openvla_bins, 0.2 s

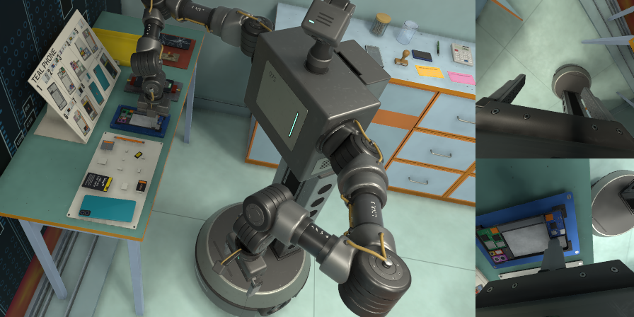R -316 -133 1576, -16 61 77, 98 20 4, 0. L 5 279 1037, -15 62 77, -46 -74 50, 110. Base. Camera 2011, 15 -62 -77

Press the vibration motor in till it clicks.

129 123 121 128 128 128 0 128 128 128 128 128 128 255 128 128 128
